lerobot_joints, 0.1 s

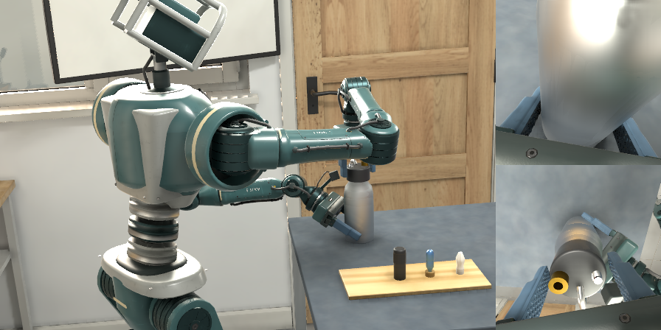R joints 84 28 -77 86 -96 100 164, 509 -119 191, 0 -1 -100, -96 29 -1, 70. L joints 31 8 -51 81 -130 38 -24, 511 -122 27, 40 -77 -49, -89 -46 0, 74. Torso joints 460. Base. Camera -828 -1469 822, 56 77 -30, 79 -61 -6
{"right_j1.pos": 84.1, "right_j2.pos": 27.8, "right_j3.pos": -77.0, "right_j4.pos": 86.4, "right_j5.pos": -96.4, "right_j6.pos": 100.0, "right_j7.pos": 164.4, "right_grip.pos": 64, "left_j1.pos": 31.1, "left_j2.pos": 7.9, "left_j3.pos": -51.0, "left_j4.pos": 81.2, "left_j5.pos": -130.4, "left_j6.pos": 38.2, "left_j7.pos": -24.2, "left_grip.pos": 68, "t1.pos": 459.8, "forward.pos": 0.0, "left.pos": 0.0, "turn_left.pos": 0.0}

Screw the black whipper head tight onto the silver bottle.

{"right_j1.pos": 86.1, "right_j2.pos": 27.4, "right_j3.pos": -76.6, "right_j4.pos": 85.8, "right_j5.pos": -94.7, "right_j6.pos": 101.7, "right_j7.pos": 147.3, "right_grip.pos": 64, "left_j1.pos": 31.1, "left_j2.pos": 7.9, "left_j3.pos": -51.0, "left_j4.pos": 81.3, "left_j5.pos": -130.2, "left_j6.pos": 38.1, "left_j7.pos": -24.3, "left_grip.pos": 59, "t1.pos": 459.8, "forward.pos": -0.1, "left.pos": 0.2, "turn_left.pos": 0.0}
